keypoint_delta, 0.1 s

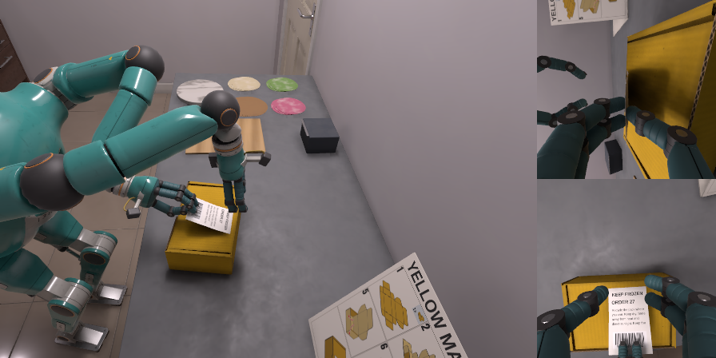R -23 561 512, 17 98 -2, -5 -1 -100, 41, tips 0 -30 145, 12 29 146, -12 29 146. L -144 613 518, 92 38 -6, -38 92 3, 0, tips 0 7 145, 12 -8 146, -12 -6 146. Base. Camera 1537, 5 69 72, 100 -8 0

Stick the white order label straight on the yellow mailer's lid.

R500500500500500504500500495t500500500i500500500m500500500 L504494500483529501488532500t500496498i500503499m500503499
